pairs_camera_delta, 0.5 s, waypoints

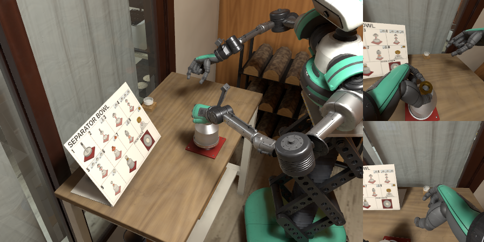R 61 -187 1519, -38 92 10, -78 -38 49, 34, tips 16 13 124, 16 80 126, 6 43 74, -10 40 66, -21 39 59. L 103 -29 1413, 28 16 95, 92 23 -31, 23, tips 16 -20 125, 15 -71 125, 6 -45 62, -10 -43 56, -22 -41 51. Base. Camera 1846, -2 -78 -63

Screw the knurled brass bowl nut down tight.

R: position x=+0 y=+0 z=+0 grip=+1 thumb thumb_x=+0 thumb_y=+0 thumb_z=+0 index index_x=+0 index_y=+0 index_z=+0 middle middle_x=+0 middle_y=+0 middle_z=+0 ring ring_x=+0 ring_y=+0 ring_z=+0 little little_x=+0 little_y=+0 little_z=+0 | L: position x=+2 y=+0 z=+1 rotation rx=-10.5 ry=-7.3 rz=-1.6 grip=+9 thumb thumb_x=-1 thumb_y=+6 thumb_z=+0 index index_x=+0 index_y=-8 index_z=+0 middle middle_x=+0 middle_y=+2 middle_z=+7 ring ring_x=+0 ring_y=+3 ring_z=+4 little little_x=+0 little_y=+1 little_z=+3 | base forward=+0 left=+0 turn_left=+0.0
